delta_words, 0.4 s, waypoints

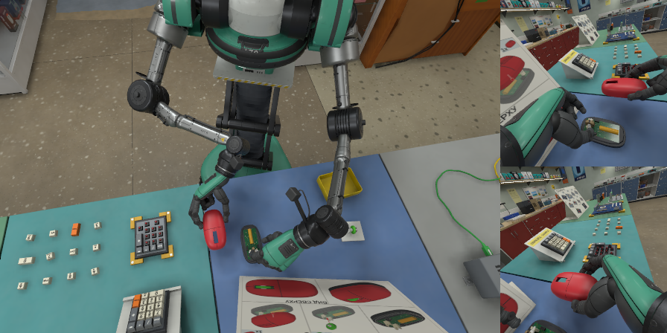R -79 754 236, 17 65 -74, -98 1 -21, 53, tips 15 13 124, 24 80 125, 7 81 125, -10 43 56, -22 42 51. L 50 757 164, -38 90 22, 68 11 72, 19, tips 15 -22 124, 16 -70 125, 6 -43 73, -10 -40 65, -21 -39 59. Base. Camera 1670, 3 88 48, 100 -3 0

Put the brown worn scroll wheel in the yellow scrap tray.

R up 1 tipaway 0 close 14t503529494i499485498m500484496r500499500l501499501 L right 10 down 3 away 1 tipaway 12 ccw 23 tipleft 11 open 1t500501501i499497501m500500501r500500500l501501502 B500500499
